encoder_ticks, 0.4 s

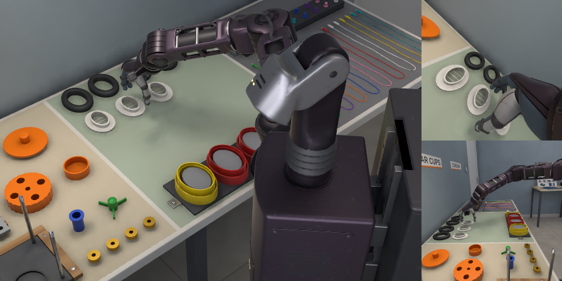R joints 69 89 -88 81 61 -44 54, 417 -598 62, 0 0 -100, 71 -71 0, 68, tips 12 -1 104, 20 79 105, 5 80 105, -8 34 55, -18 33 50. Torso joints 627. Base. Camera 123 659 1061, 7 -74 -67, -100 -8 -1
2832,3063,1042,2974,2745,1548,2666,68,12,-1,104,20,79,105,5,80,105,-8,34,55,-18,33,50,627,0,0,2048

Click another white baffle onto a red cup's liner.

2833,3061,1042,2974,2744,1546,2667,68,12,-1,104,20,80,105,5,80,105,-8,34,55,-17,33,50,627,0,0,2048
